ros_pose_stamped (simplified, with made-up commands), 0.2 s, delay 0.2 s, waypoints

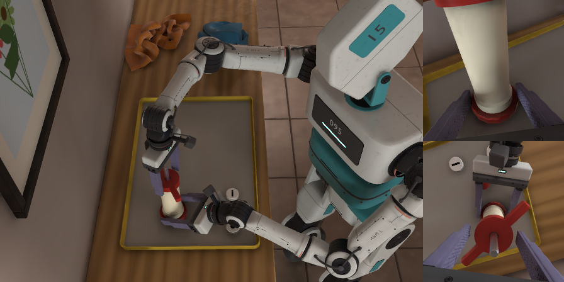R 564 -193 189, 0 0 -100, 82 57 0, 86. L 564 -191 27, 49 -71 -50, -82 -57 0, 84. Base. Camera 825 652 1410, -28 -57 -77, -88 48 -4
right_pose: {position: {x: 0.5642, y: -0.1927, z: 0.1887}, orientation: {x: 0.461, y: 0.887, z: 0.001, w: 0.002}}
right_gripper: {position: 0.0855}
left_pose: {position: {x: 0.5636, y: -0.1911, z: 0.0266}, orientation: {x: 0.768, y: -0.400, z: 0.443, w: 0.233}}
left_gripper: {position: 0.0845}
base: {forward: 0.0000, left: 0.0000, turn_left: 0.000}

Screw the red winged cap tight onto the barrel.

right_pose: {position: {x: 0.5648, y: -0.1924, z: 0.1884}, orientation: {x: 0.460, y: 0.888, z: 0.000, w: 0.001}}
right_gripper: {position: 0.0382}
left_pose: {position: {x: 0.5640, y: -0.1916, z: 0.0252}, orientation: {x: 0.770, y: -0.398, z: 0.442, w: 0.230}}
left_gripper: {position: 0.0745}
